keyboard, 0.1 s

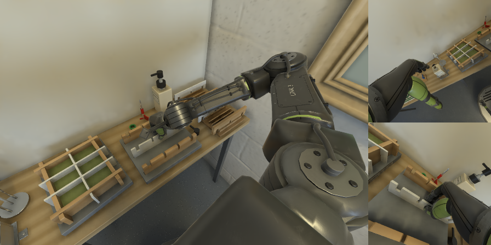R -100 518 412, -5 100 3, -61 -6 79, 2, tips 16 37 124, 23 53 126, 6 53 125, -10 43 56, -22 42 51. L -346 167 -77, 0 100 0, 66 0 -75, 96, tips 15 12 123, 21 -106 124, 4 -106 125, -13 -107 122, -28 -104 102. Base. Head -41 47. Camera 1344, 0 73 68, 100 0 0

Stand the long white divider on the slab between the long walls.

R> x1 thumb -1 -5 2 index 0 2 1 middle 1 3 1
